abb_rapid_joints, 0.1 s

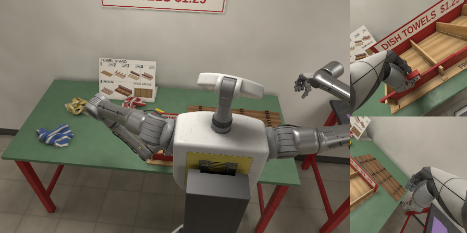R joints 30 99 -26 122 84 -52 27, 565 -450 468, 0 0 -100, 96 26 0, 40, tips 14 23 134, 24 79 136, 6 78 135, -11 79 132. L joints 51 63 -124 125 -26 -61 133, 389 218 97, 1 -14 -99, -100 8 -3, 13, tips 16 -35 134, 25 -64 135, 6 -63 135, -12 -62 131. Torso joints 909. Base. Camera -608 98 1363, 71 6 -70, 10 -99 1
T_ROB_R: MoveAbsJ [29.6,99.5,-26.3,122.1,84.4,-52.0,26.5], vmax, fine, tool0;
T_ROB_R: g_MoveTo 39.8;
T_ROB_R: Set_thumb [13.9,22.6,134.4];
T_ROB_R: Set_index [24.5,78.8,135.7];
T_ROB_R: Set_middle [6.4,78.4,135.4];
T_ROB_R: Set_ring [-11.1,78.8,131.6];
T_ROB_L: MoveAbsJ [51.2,63.0,-123.9,125.1,-26.1,-60.8,132.7], vmax, fine, tool0;
T_ROB_L: g_MoveTo 12.8;
T_ROB_L: Set_thumb [15.9,-34.6,134.2];
T_ROB_L: Set_index [24.8,-63.8,135.0];
T_ROB_L: Set_middle [6.1,-63.5,135.3];
T_ROB_L: Set_ring [-11.5,-61.6,131.2];
Set_torso [908.9];
Set_base [0.0,0.0,0.0];

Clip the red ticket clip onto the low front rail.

T_ROB_R: g_MoveTo 39.6;
T_ROB_R: Set_thumb [14.3,22.2,134.5];
T_ROB_R: Set_middle [6.4,77.7,135.4];
T_ROB_L: MoveAbsJ [50.5,62.6,-123.6,124.1,-26.5,-60.5,133.1], vmax, fine, tool0;
T_ROB_L: g_MoveTo 0.0;
T_ROB_L: Set_thumb [13.0,-48.6,130.3];
T_ROB_L: Set_index [23.4,-54.3,131.4];
T_ROB_L: Set_middle [6.1,-61.8,134.8];
T_ROB_L: Set_ring [-11.5,-59.1,130.3];
Set_base [0.1,0.1,0.0];
